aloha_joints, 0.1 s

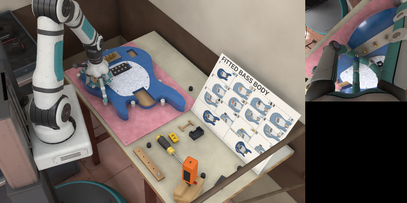R joints -55 21 129 0 30 39, 289 330 56, 0 0 -100, 96 28 0, 18, tips 0 -17 132, 112 -37 130, 10 14 133, -10 14 132, -112 -36 130. Torso joints 665. Base. Camera 119 -972 1354, 21 64 -74, 94 -33 -2
[-0.962, 0.369, 2.251, -0.002, 0.517, 0.684, 0.11, 0.000, -0.017, 0.132, 0.112, -0.037, 0.130, 0.010, 0.014, 0.133, -0.010, 0.014, 0.132, -0.112, -0.036, 0.130, 0.665, 0.000, 0.000, 0.000]

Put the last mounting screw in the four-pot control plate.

[-0.957, 0.352, 2.257, -0.001, 0.528, 0.679, 0.11, 0.000, -0.016, 0.132, 0.112, -0.037, 0.129, 0.011, 0.014, 0.133, -0.010, 0.013, 0.132, -0.113, -0.036, 0.129, 0.665, 0.000, 0.000, 0.000]
